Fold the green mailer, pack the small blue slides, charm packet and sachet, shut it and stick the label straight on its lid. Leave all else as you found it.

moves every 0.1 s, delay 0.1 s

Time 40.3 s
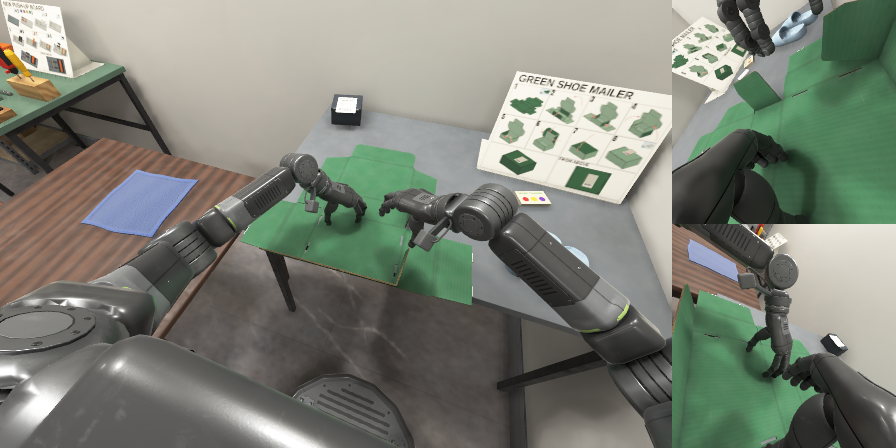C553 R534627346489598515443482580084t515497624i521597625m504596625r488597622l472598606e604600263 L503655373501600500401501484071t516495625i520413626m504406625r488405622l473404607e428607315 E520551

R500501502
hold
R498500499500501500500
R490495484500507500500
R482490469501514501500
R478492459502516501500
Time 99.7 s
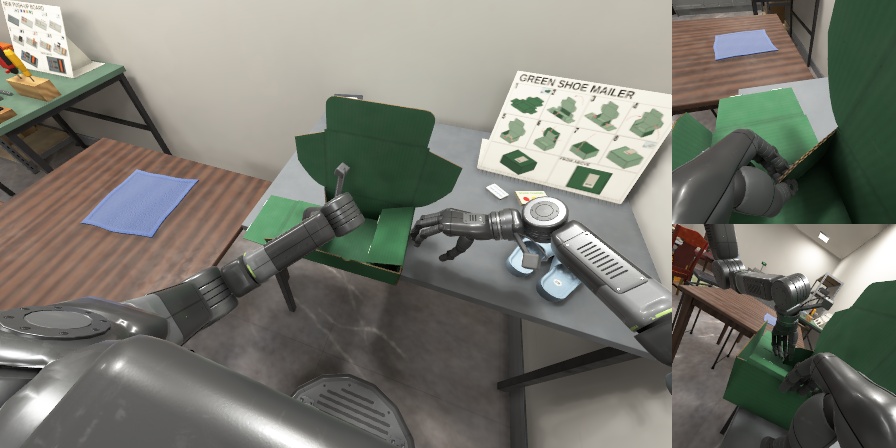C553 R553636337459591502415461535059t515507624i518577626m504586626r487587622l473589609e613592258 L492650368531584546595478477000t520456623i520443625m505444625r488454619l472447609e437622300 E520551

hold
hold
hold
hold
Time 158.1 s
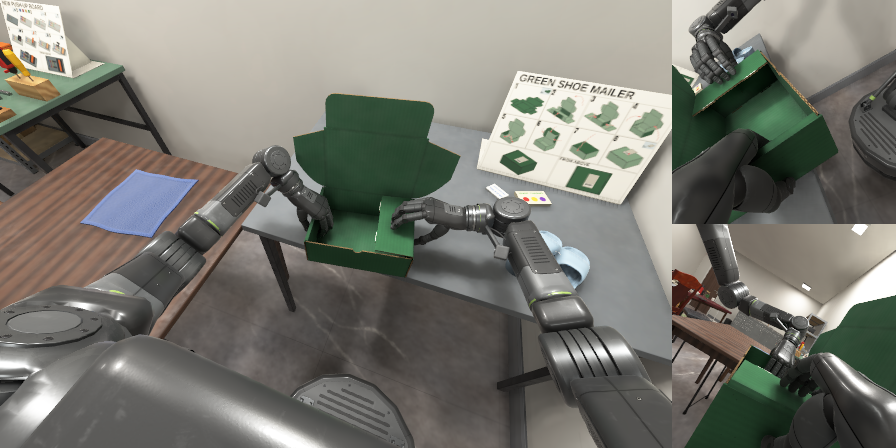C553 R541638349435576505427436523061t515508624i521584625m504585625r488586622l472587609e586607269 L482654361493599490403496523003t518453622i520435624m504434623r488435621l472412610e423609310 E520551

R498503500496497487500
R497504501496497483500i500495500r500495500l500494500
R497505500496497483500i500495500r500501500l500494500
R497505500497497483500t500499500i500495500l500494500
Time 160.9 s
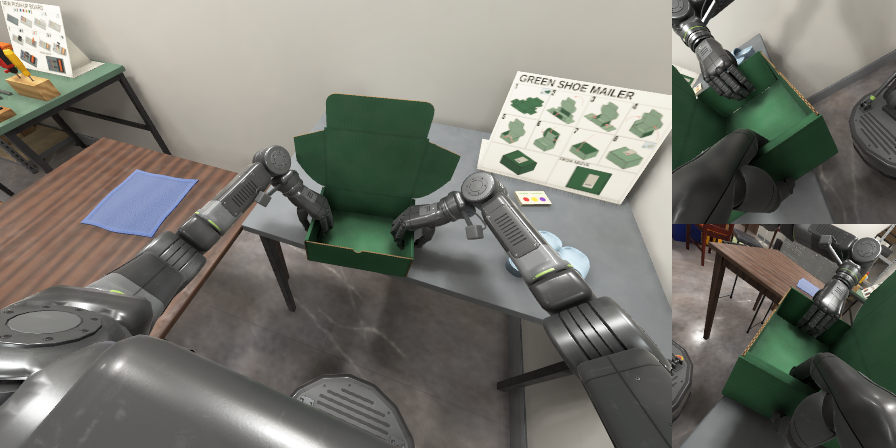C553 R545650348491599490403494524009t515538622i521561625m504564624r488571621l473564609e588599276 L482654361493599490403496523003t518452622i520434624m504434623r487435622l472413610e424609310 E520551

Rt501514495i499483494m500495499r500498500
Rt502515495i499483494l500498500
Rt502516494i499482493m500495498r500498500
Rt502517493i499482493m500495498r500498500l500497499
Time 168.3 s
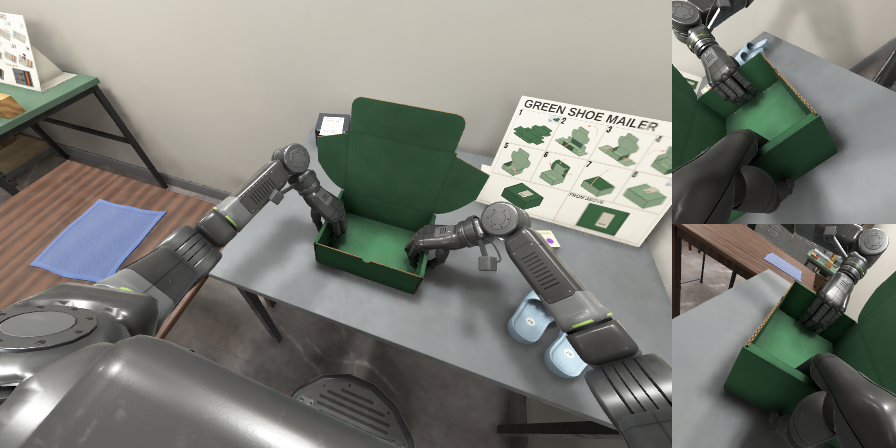C553 R551653335490599491408495539008t517536623i521558625m504559623r488561621l472562609e598607256 L490653358492599492408496539003t517452622i520434624m504434624r487434622l472413610e429608310 E520551

hold
Rt499501499
Lt502469479
hold
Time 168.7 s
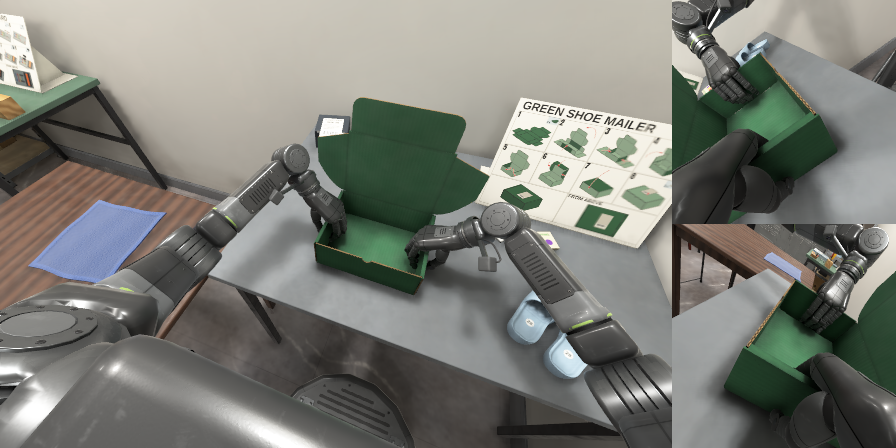C553 R551653335491599491408495539008t517536622i522558625m504560624r488561621l472562609e599607259 L491653358492599492408496539003t517452622i520434624m504434624r487434622l472413610e430609313 E520551

hold
hold
hold
R500499499500500500500 L500499499500500500500
hold
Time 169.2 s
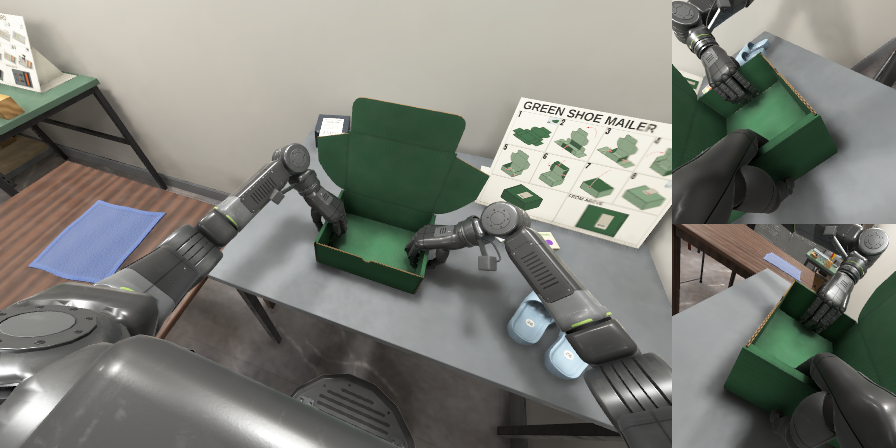C553 R551653336490599491408495539008t517536622i522558625m504560624r488561621l472562609e599607259 L491653359492599492408496539003t517452622i520434624m504434624r487434622l472413610e431608313 E520551

hold
Rt500501500
Rt500499500i500499499m500502500r500502500l500502500 Lt501473483i500518494m501507498
Rt500491502i500510500m500509501r500509500l500509500 Lt500488494i500508498m500503499r500501500
Rt499480502i500519499m500515501r500511500l500516500 Lt500501500i500499500m500499500r500499500
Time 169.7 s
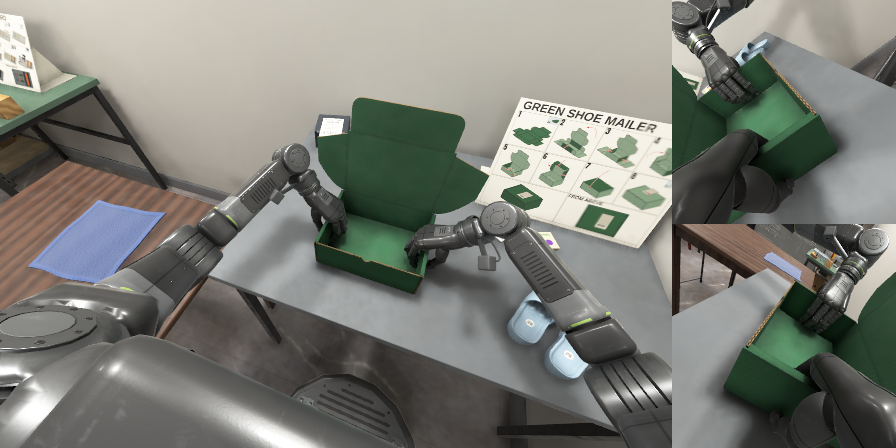C553 R551653336491599491408495539008t517535622i522558624m504560623r488561621l472562609e599607259 L491653359492599492408496539003t517452622i520434624m504434624r487434622l472413610e431608313 E520551

Rt499477502i499525499m500518501r500516500l500518500 Lt500501500l500499500
Rt499478501i499521501m500519501r500518500l501519500 Lt500501500i500498500m500498500r500498500l500498499
Rt499482500i499517501m500519500r500520500l501517498 Lt500501500i500498500m500498500r500497500l500497499
Ri500510501m500513500 Lt500505500i500496500m500495500r500495500l500495498
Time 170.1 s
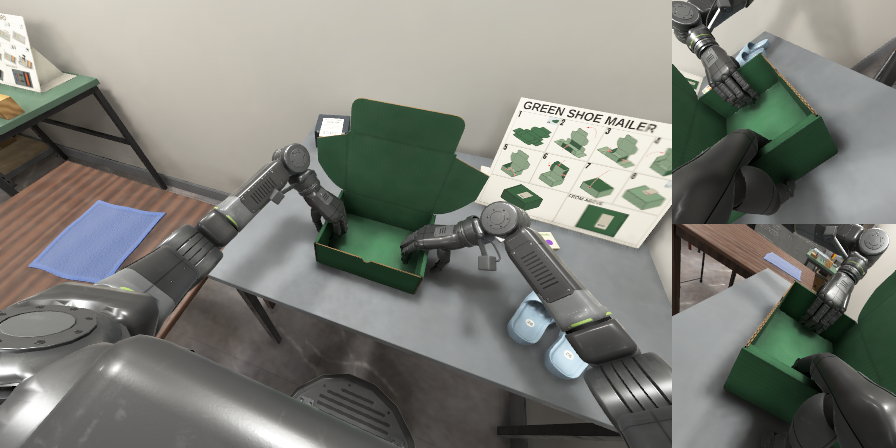C553 R551653336491599491408495539059t515509625i521585625m504583625r488583622l472587610e599607259 L491653359492599492408496539009t517455623i520431625m504432624r487432622l472412609e431608313 E520551

Lt499519501i501488500m500490500r500491500l500491496
Rl500502499 Lt498527502i501483501m500485501r500488500l500488495
Lt498527501i501484500m500484501r500487499
Li500492500m500491501r500493499
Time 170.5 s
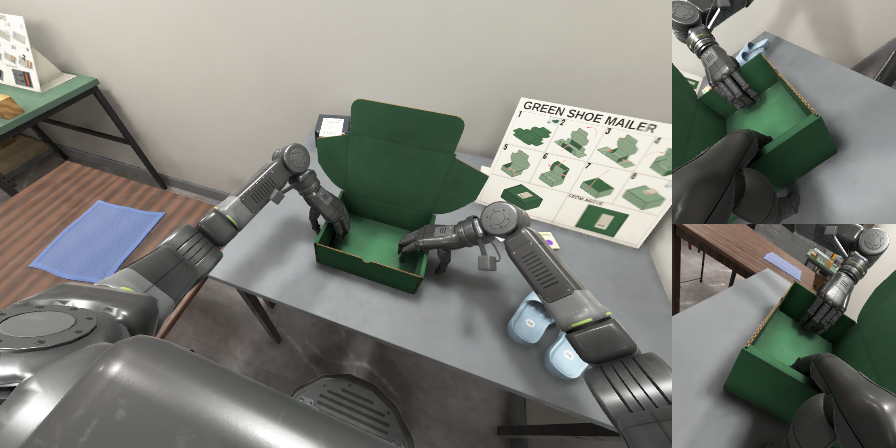C553 R551653336491599491408495539076t515501624i521593625m504592625r488593621l472593608e599607259 L491653359492599492408496539035t516471624i520420625m504421624r487423622l472402606e431608313 E520551

Lt500509500i500499500m500497500r500498500l500497498
Li500503500m500502500l500499499
R500497499 L500497499i500504500m500504500l501500500
R500494499 L500493499i500504500m500504500l501503502
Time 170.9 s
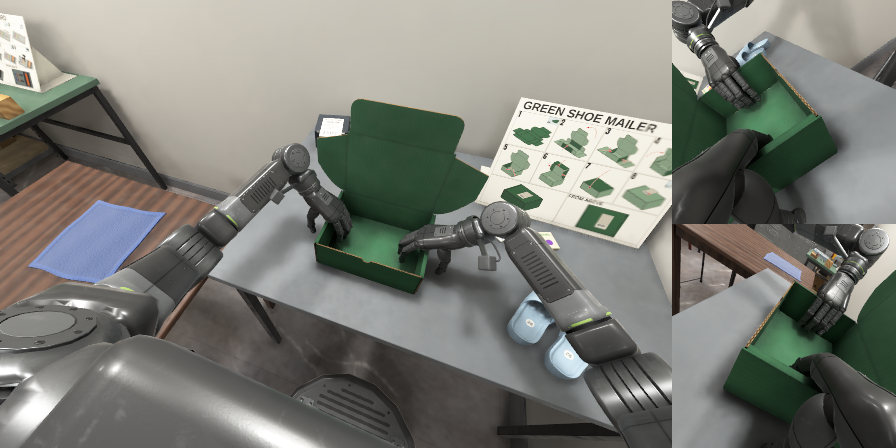C553 R551653336491599491408495539076t515501624i521593625m504592625r488593621l473592608e599607259 L491653359492599492408496539060t515489624i521414625m504414625r487417622l472397603e431608313 E520551

R501480499 L500479499m500503500l501504502
R500463499 L501463499l500503502
R500451500 L501451499l500502501
R500448499 L500448499l500502501
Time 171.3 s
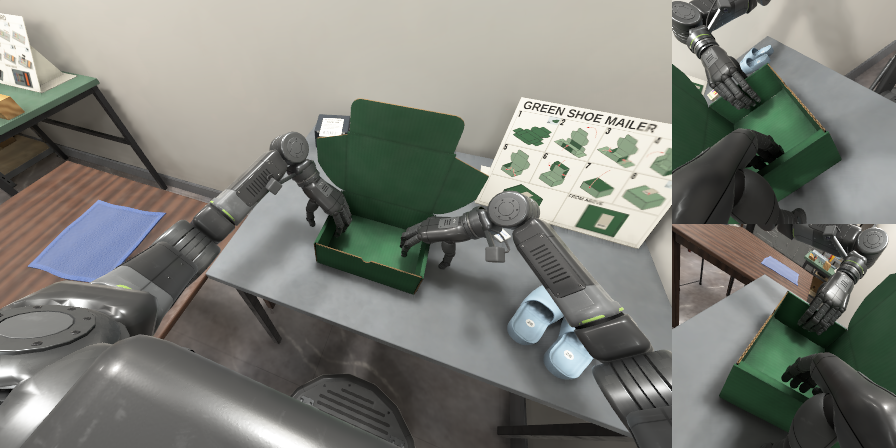C553 R551643335490599491408495539076t515501624i521593625m504592625r488593621l473592608e601605259 L491643359492599492408496539057t515489624i521417625m504417625r487417622l472400605e430607314 E520551

R500448499 L500449499l500504502e497482513
R500449499 L500449499l500504502e494476515
R500464499 L500464499l500504502e495481512
L499484499l500504502
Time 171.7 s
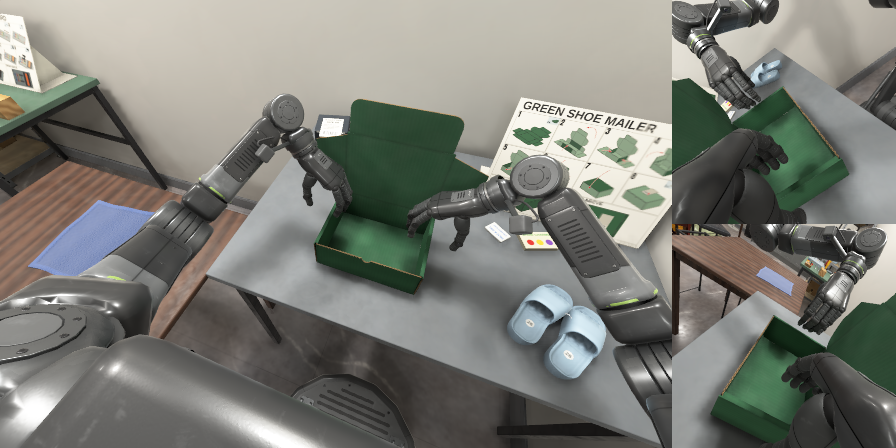C553 R551625336490599491408495539076t515501624i521593625m504592625r488593621l473592608e604598263 L491625359492599492408496539057t515489624i521417625m504417625r487417622l472404606e428599319 E520551

R505498494500502500500 L497497498499494499500l500504501
R512498490502504500500 L494497498498486497500l500504501
R517497487502506499500 L492497496497482496500l500503501
R517497486502506499500 L491497496497481496500l500503501
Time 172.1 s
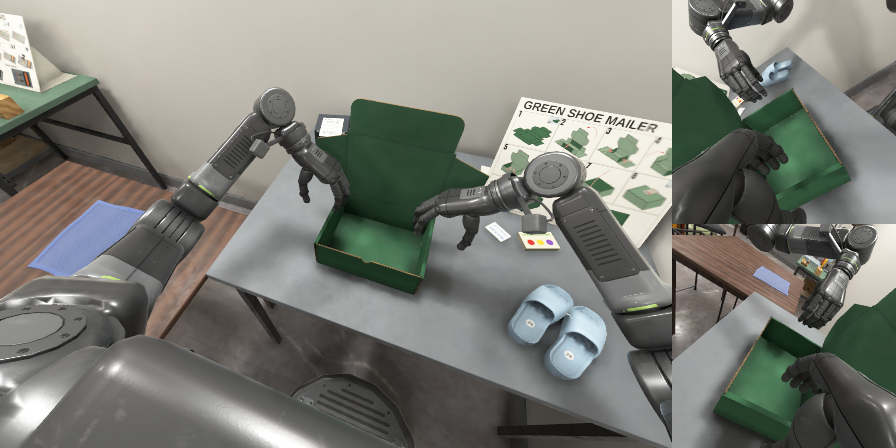C553 R554621333490599493410494543076t515501624i521593625m504592625r488593621l473592608e607597261 L489620358496599489404499527057t515489624i521417625m504417625r487417622l472410608e424598318 E520551

R517498486502505499500 L491497496498481496500l500504501
R517499486502505499500 L491497497498481497500l500504500
R518497487502506499500 L491497496497481497500
R518498486502506499500 L491497496497481496500
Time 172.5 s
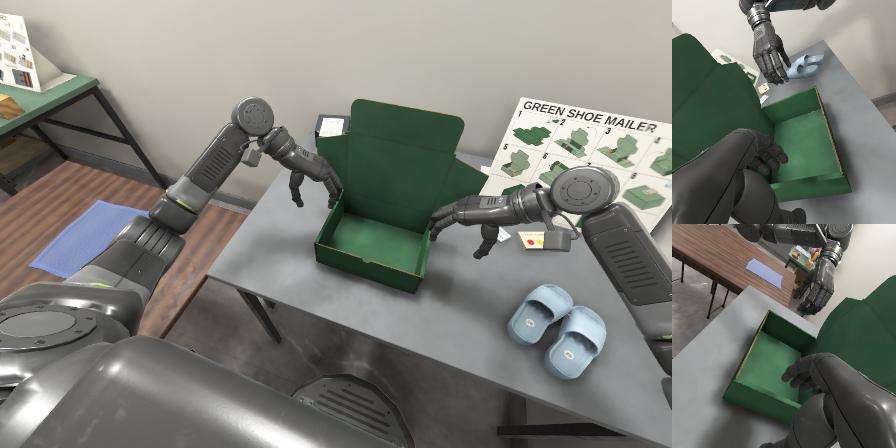C553 R561620329491600496413494549076t515501624i521593625m504592625r488593621l473592608e612597253 L486620357503599486400504504057t515489624i521417625m504417625r487417622l472414609e416601312 E520551

R517497486502506499500 L491497496497481496500
R517498486502506499500 L491497496498481496500
R517497487502505499500 L491497496498481496500
R517498487502505499500 L492497496497481496500
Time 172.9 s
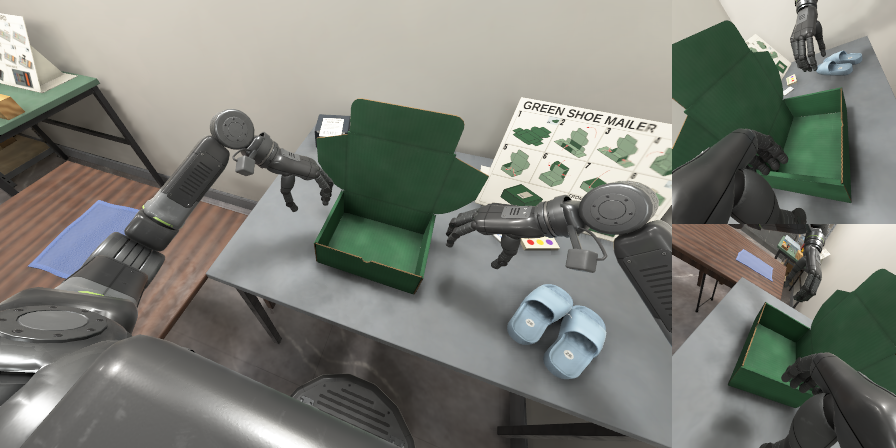C553 R569620323493600500418494557076t515501624i521593625m504592625r488593621l473592608e618597244 L482619356514598485404510473057t515489624i521417625m504417625r487417622l472415609e408604305 E520551

R516498487502506499500 L491497496497481497500
R517498487502506499500 L492497496497481497500
R517499488501508500500 L493497497498484497500
R518500491500511500500 L495498497499488497500
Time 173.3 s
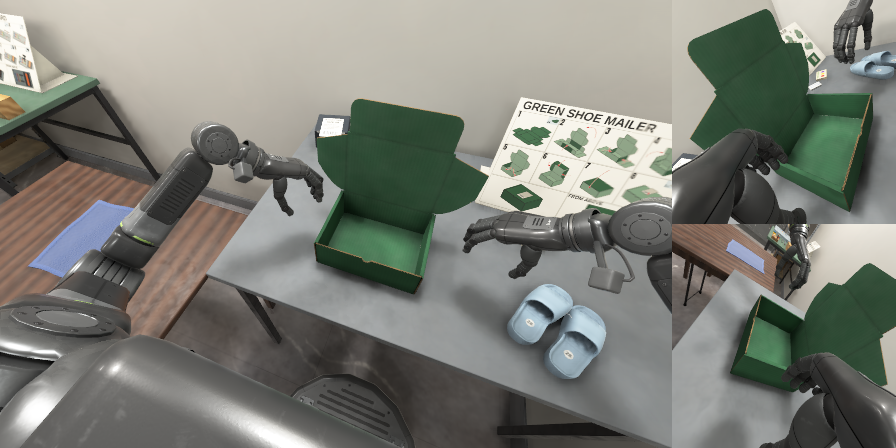C553 R576619318494600504423493563076t515501624i521593625m504592625r488593621l473592608e622596235 L479618355523596486416512448057t515489624i521417625m504417625r487417622l472415609e402605298 E520551

R517503494499514500500 L497499498
R517504497499517499500 L499499499500498500500
R516506498498519500500 L500499500
R516506499498520500500
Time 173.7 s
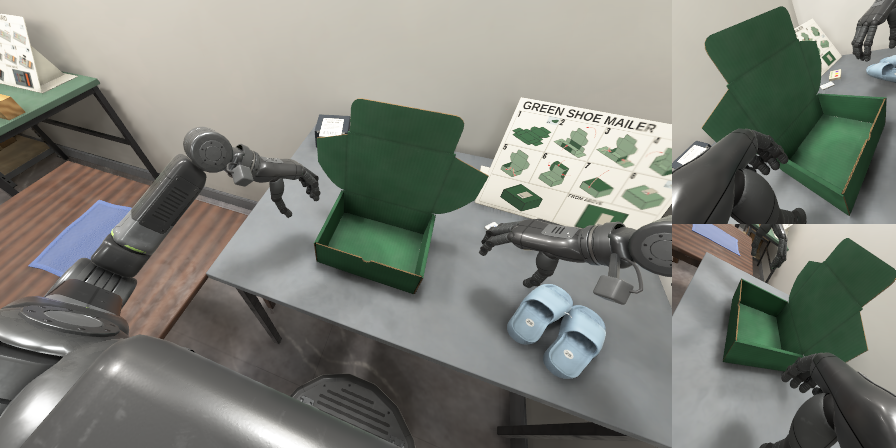C553 R582620317495600504436494576076t515501624i521593625m504592625r488593621l473592608e624594227 L478617354526596487420514441057t515489624i521417625m504417625r487417622l472415609e399606294 E520551

R517505498498520500500
R517505498499519499500
R517505498498519499500
R517506498498520500500
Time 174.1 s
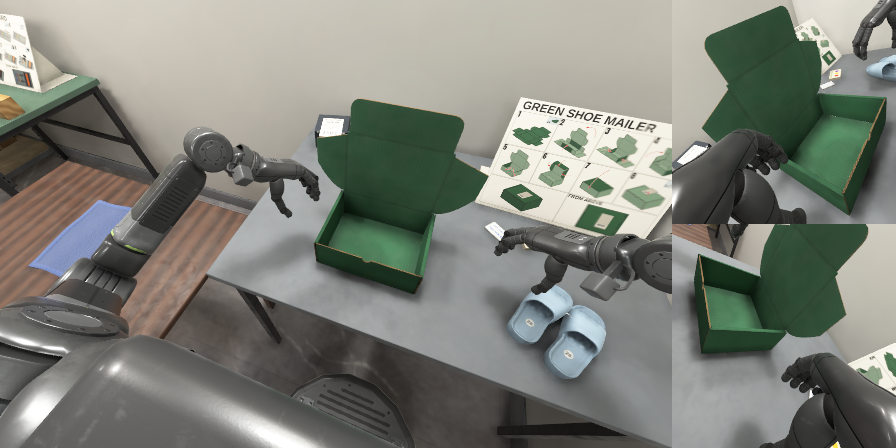C553 R589623316496600502460496591076t515501624i521593625m504592625r488593621l473592608e625593222 L478617354526596487420513441057t515489624i521417625m504417625r487417622l472415609e399606294 E520551

R517505499498520500500
R516506498498519500500
R516505499498519500500
R517506498498519500500
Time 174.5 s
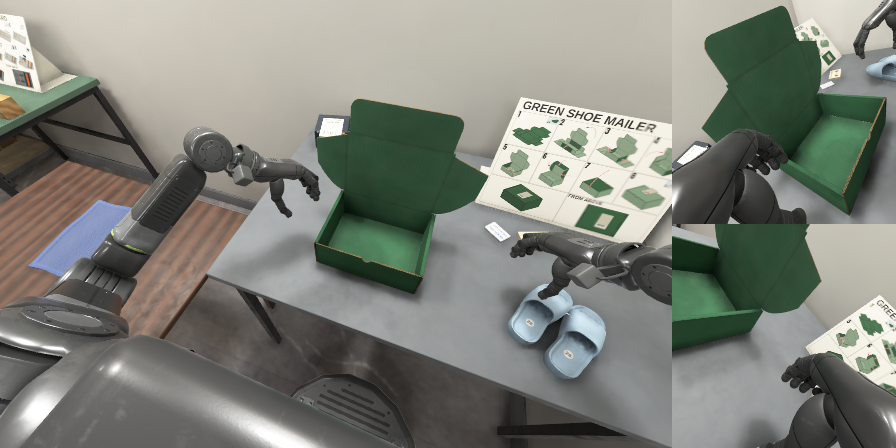C553 R596625315496600500487499599076t515501624i521593625m504592625r488593621l473592608e625594219 L478617354526596487420513441057t515489624i521417625m504417625r487417622l472415609e399606294 E520551

R517506498498520499500
R517505498498520499500
R516505499498519499500
R516505499498519500500
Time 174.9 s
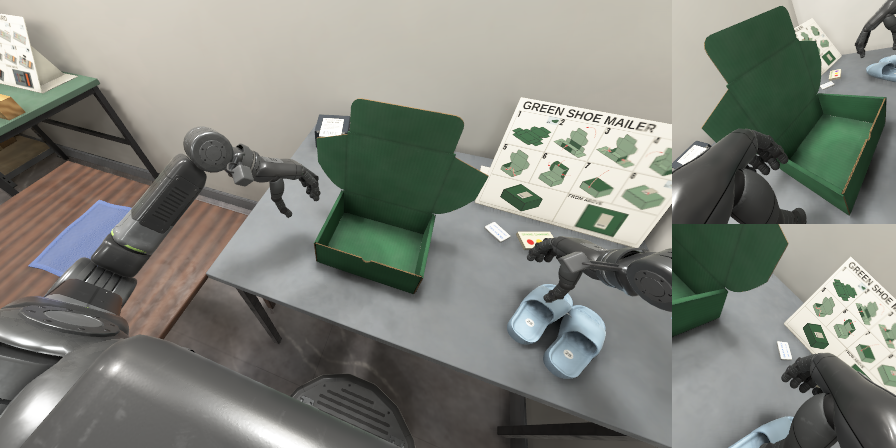C553 R604628315496600498518503598076t515501624i521593625m504592625r488593621l473592608e625595218 L478617354526596487420513441057t515489624i521417625m504417625r487417622l472415609e399606294 E520551

R517506498498520500500
R517505498498520500500
R517505499498519499500e499502504
R516505499499519499500e498502506
